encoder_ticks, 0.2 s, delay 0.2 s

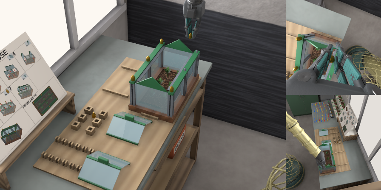R joints 153 10 -48 122 25 -34 48, 453 -610 257, 1 -1 -100, -90 43 -1, 15. Torso joints 635. Camera 701 896 1188, -2 -76 -65, -100 3 -1
3789,2160,1504,3440,2327,1658,2589,15,635

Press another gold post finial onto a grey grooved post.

3783,2197,1511,3490,2341,1735,2572,0,635
